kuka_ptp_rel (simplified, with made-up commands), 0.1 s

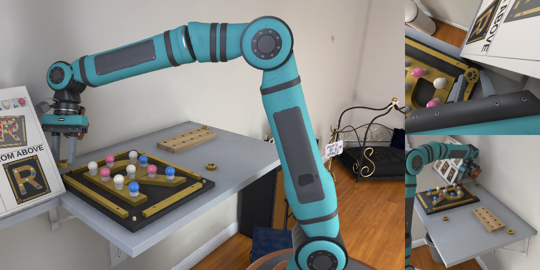R joints -22 14 92 22 77 79, 698 346 68, -18 33 -93, 89 46 -1, 33. Camera -68 849 437, 50 -80 -33, -85 -53 1

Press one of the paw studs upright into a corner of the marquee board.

PTP_REL {A1 0.00, A2 0.02, A3 0.07, A4 0.01, A5 -0.09, A6 -0.04}
GRIP(22.9)
